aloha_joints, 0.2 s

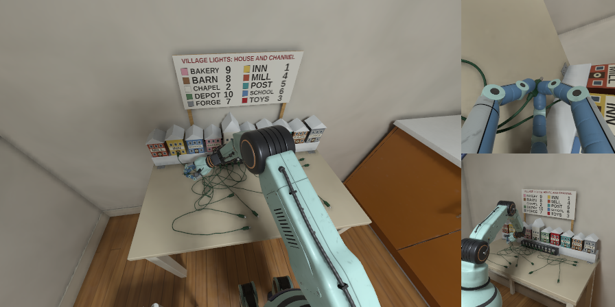R joints -14 51 81 -99 -47 103, 574 350 859, 14 81 -57, 86 19 48, 6, tips 0 -13 147, 6 4 144, -10 9 146. Torso joints 253. Base. Camera 54 198 1503, 69 -10 -71, -14 -99 0
[-0.250, 0.898, 1.419, -1.726, -0.826, 1.802, 0.04, 0.000, -0.013, 0.147, 0.006, 0.004, 0.144, -0.010, 0.009, 0.146, 0.253, 0.000, 0.000, 0.000]

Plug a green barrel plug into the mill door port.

[-0.261, 0.845, 1.501, -1.570, -0.818, 1.704, 0.00, 0.000, -0.004, 0.142, 0.001, 0.000, 0.140, 0.000, 0.000, 0.140, 0.253, 0.000, 0.000, 0.000]
